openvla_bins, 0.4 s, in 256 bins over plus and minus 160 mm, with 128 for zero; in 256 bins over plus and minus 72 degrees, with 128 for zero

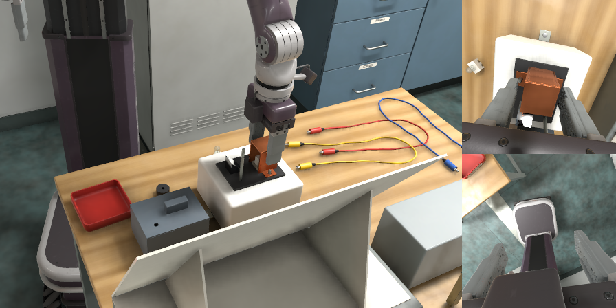R -441 -228 983, -7 76 65, -99 0 -10, 94. L 65 -13 1015, -7 77 64, 46 59 -66, 56. Camera 777, 7 -76 -64

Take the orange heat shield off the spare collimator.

128 128 128 128 128 128 255 128 128 128 128 128 127 96
